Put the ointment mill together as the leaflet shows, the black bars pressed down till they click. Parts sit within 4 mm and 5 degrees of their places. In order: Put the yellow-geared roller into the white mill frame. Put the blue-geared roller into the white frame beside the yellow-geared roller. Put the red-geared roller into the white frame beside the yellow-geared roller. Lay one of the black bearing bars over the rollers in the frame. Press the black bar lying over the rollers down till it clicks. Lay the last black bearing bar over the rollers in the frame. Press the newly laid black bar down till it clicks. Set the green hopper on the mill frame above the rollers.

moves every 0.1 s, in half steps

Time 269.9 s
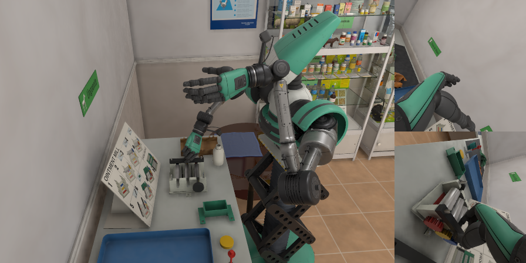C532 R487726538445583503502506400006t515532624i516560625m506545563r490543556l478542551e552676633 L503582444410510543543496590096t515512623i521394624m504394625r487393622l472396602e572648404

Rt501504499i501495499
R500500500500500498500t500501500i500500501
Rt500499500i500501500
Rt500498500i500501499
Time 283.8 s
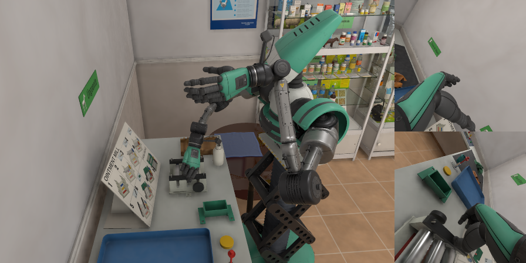C532 R491723502464593497507499400019t511523624i515569625m507543574r490540566l479539559e528681607 L503581445410510543543496590096t515512623i521394624m504394625r487393622l472396602e573648404

R494540503t505502500e504504502
R490544503t507503501
R490544503500500496500t509503501
Rt511504501
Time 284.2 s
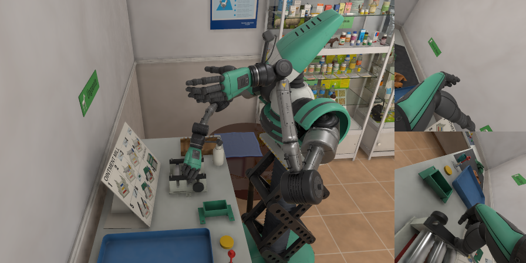C532 R491723502462593498507500400020t509522623i515569625m507543574r490540566l479539559e528681607 L504581445410510543543496590096t515512623i521394624m504394625r487393622l472396602e573648404

Rt512505501
Rt514505501
Rt515505501
Rt516506501
R490540505t517502501i500504500
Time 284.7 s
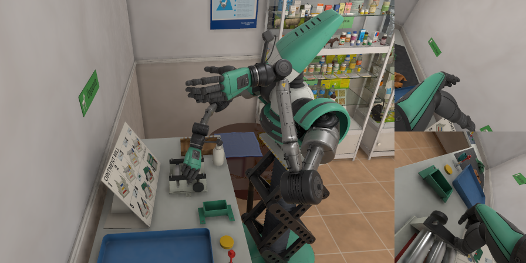C532 R491723502462592499506502400019t510522624i515569625m507543574r490540566l479539559e527681607 L504581445410510543543496590096t515512623i521394624m504394625r487393622l472396602e573648404

R490526505t517495502i499510500
R492504503t519487501i500515500
R494476503495498494500t519480501i500514500
R506452497495498494500t516478500
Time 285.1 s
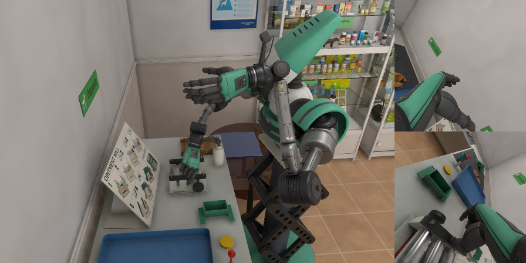C532 R490722502464593499507502400029t518519625i515582626m507544574r490540566l479539559e526680607 L503582444410510543542496590096t515512623i521394624m504394625r487393622l472396602e573648404

R528450477497498488500t502486499
R551470451498498480500t489498500
R564494431502498476500t487503500
R567508423501496474500t491504500
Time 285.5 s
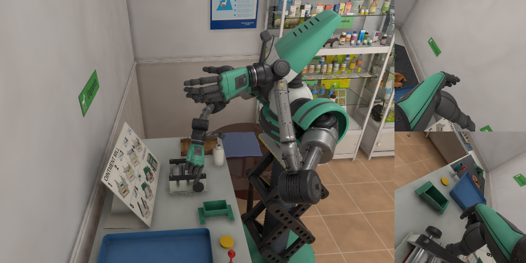C532 R497715496473596497508500400049t521502625i515588626m507544574r490540566l479539559e523681599 L503581445410510543543496590096t515512623i521394624m504394625r487393622l472396602e573648404

R569514423501496472500
R569512427501496472500
R566514433501496474500
R556518440502496478500
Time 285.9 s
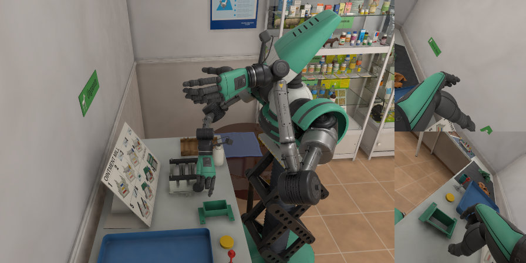C532 R513718479494600499511500401046t516505625i515588626m507544574r490540566l479539559e522686585 L502581444410510543543496590096t515512623i521394624m504394625r487393622l472396602e573648404

R538526460500498484500
R518528480
R506518495500500498500
R502506500
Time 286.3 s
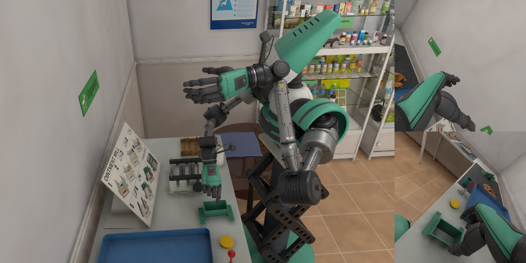C532 R519723474502600500512500401046t516505625i515588626m507544574r490540566l479539559e523688579 L503582444410510543543496590096t515512623i521394624m504394625r487393622l472396602e573648404

hold
hold
hold
hold
hold
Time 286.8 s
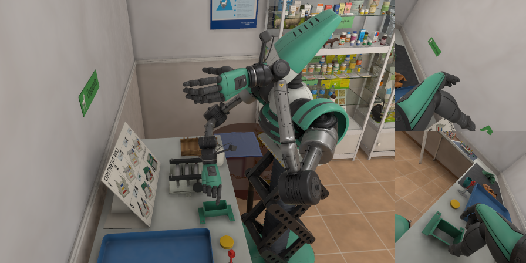C532 R519723474502600500512500401046t516505625i515588626m507544574r490540566l479539559e523688579 L503581444410510543543496590096t515512623i521394624m504394625r487393622l472396602e573648404

R498518500
R498538498500502500500
R498554498
R500558498498502500500
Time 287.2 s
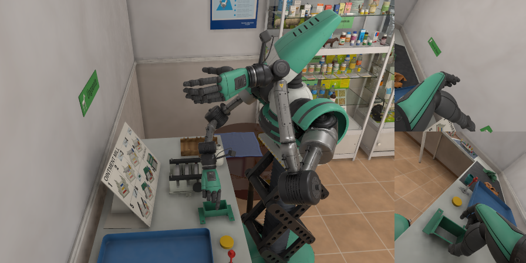C532 R519731473502600500512500401046t516505625i515588626m507544574r490540566l479539559e525690579 L503582444410510543543496590096t515512623i521394624m504394625r487393622l472396602e573648404

R500554500
R500544500
R500532500
R500524500
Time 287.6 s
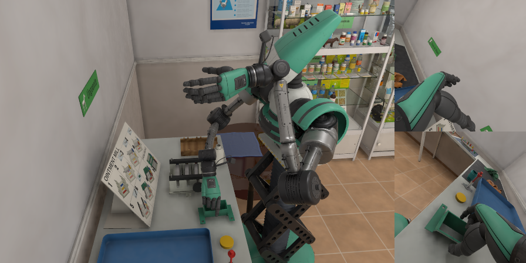C532 R519739473502600499511499401046t516505625i515588626m507544574r490540566l479539559e528693580 L503581445410510543543496590096t515512623i521394624m504394625r487393622l472396602e573648404

R500514500
hold
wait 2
Rt499504500i500495500
Rt499509500i500489500
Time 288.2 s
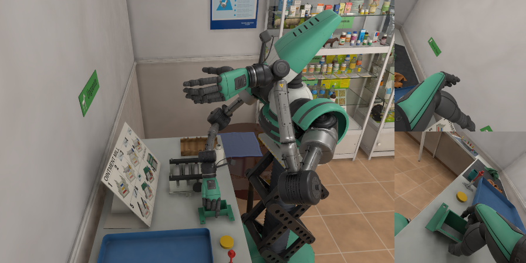C532 R519741473502600499511499401046t516505625i515588626m507544574r490540566l479539559e528693580 L503581445410510543543496590096t515512623i521394624m504394625r487393622l472396602e573648404

Rt500510500i500489500
Rt500509500i500488500
Rt500509500i500495500
Rt500500499i500499500
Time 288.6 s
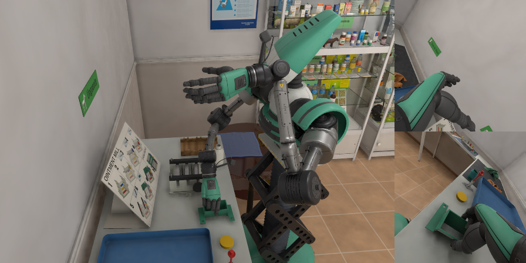C532 R519741473502600499511499401029t515516625i515575626m507544574r490540566l479539559e528693580 L503582444410510543543496590096t515512623i521394624m504394625r487393622l472396602e573648404

Rt501501499i501495499r500500499
Rt501505499i501490498m500500497r500500497l500500498
Rt501510499i501488498
Ri501490498m500500497r500500497l501500497
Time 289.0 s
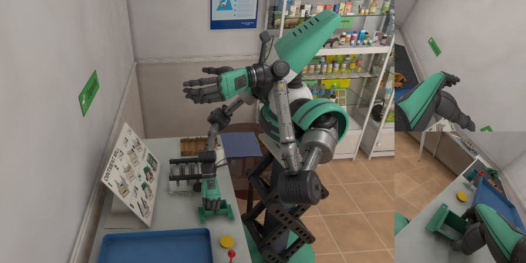C532 R519741473502600499511499401029t515515624i515572625m507544572r490540564l479539558e528693580 L503582444410510543543496590096t515512623i521394624m504394625r487393622l472396602e573648404

Rt501513498i501489498m500500497r500500497
Rm500500497l501500498
Rm500500497r500500497l500500498
Rt500512499m500500497l500500498
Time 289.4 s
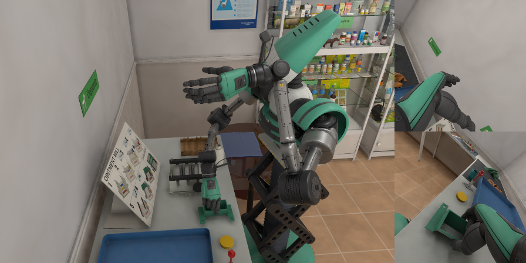C532 R519741473502600499511499401027t515516624i515572625m507544568r491540561l479540555e528693580 L503582444410510543543496590096t515512623i521394624m504394625r487393622l472396602e573648404

Rm500500497r499500497l500500498
R500486502
R498464502m500501497r500501498l500501498
R493444511500510500500
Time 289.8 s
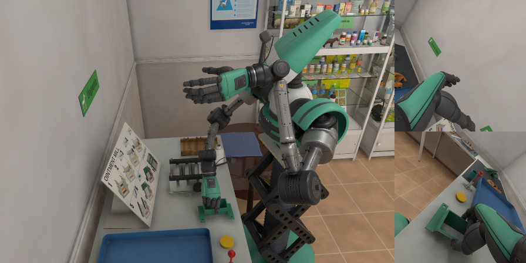C532 R519738474502600499511499401028t515516624i515572625m507544564r490540558l479540553e527693580 L503582444410510543543496590096t515512623i521394624m504394625r487393622l472396602e573648404

R484432524500522500500
R475430537500532500500r499501499l500501499
R470432543502538498500e490480539
R468438545502542498500
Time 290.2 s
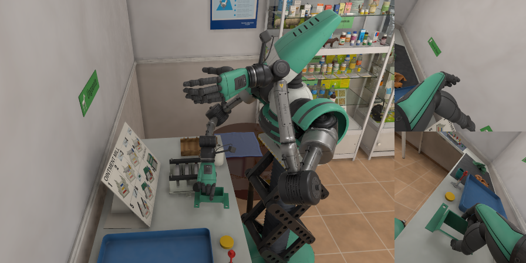C532 R514724480502600499491499400028t515516624i515572625m507545563r490541557l478541551e526690586 L503582445410510543543496590096t515512623i521394624m504394625r487393622l472396602e573648404

R468442543500542500500r500502499
R468448543500540500500
R470454543500540500500
R470460543502540500500
